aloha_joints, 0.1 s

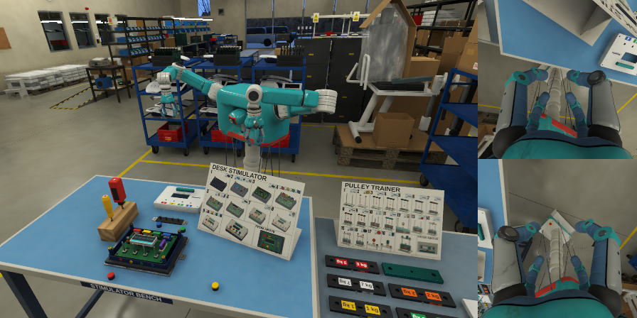R joints 109 93 -93 120 -66 89 45, 357 -361 321, -1 0 -100, -100 -1 1, 72, tips 0 -43 123, 43 0 123, 0 43 123, -43 0 123. L joints 94 87 -71 119 -66 95 55, 364 324 333, 0 0 -100, 100 1 0, 42, tips 0 28 123, 28 0 123, 0 -28 123, -28 0 123. Torso joints 556. Base. Camera 1187 1029 800, -64 -62 -45, -69 72 -2
[1.645, 1.515, -1.240, 2.075, -1.161, 1.662, 0.955, 0.34, 0.000, 0.028, 0.123, 0.028, 0.000, 0.123, 0.000, -0.028, 0.123, -0.028, 0.000, 0.123, 1.909, 1.630, -1.628, 2.090, -1.152, 1.554, 0.791, 0.57, 0.000, -0.043, 0.123, 0.043, 0.000, 0.123, 0.000, 0.043, 0.123, -0.043, 0.000, 0.123, 0.556, 0.000, 0.000, 0.000]

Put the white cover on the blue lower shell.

[1.646, 1.518, -1.239, 2.078, -1.159, 1.663, 0.955, 0.34, 0.000, 0.028, 0.123, 0.028, 0.000, 0.123, 0.000, -0.028, 0.123, -0.028, 0.000, 0.123, 1.909, 1.628, -1.628, 2.087, -1.151, 1.555, 0.790, 0.57, 0.000, -0.043, 0.123, 0.043, 0.000, 0.123, 0.000, 0.043, 0.123, -0.043, 0.000, 0.123, 0.556, 0.000, 0.002, -0.035]
